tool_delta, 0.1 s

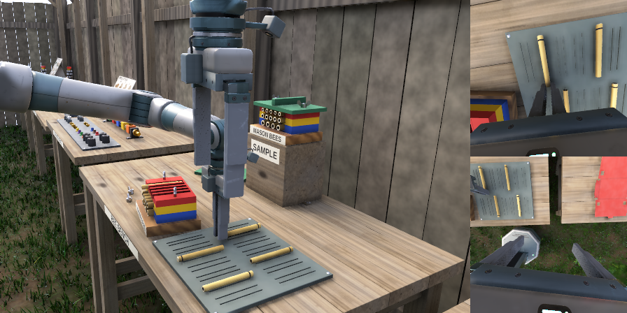R -23 174 535, 0 100 0, 35 0 -94, 128. L -28 473 939, 0 100 0, 51 0 -86, 12. Base. Camera 495, 1 28 96, 100 -2 0

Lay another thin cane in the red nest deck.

R500500500 L482484453500501501496 B500500500
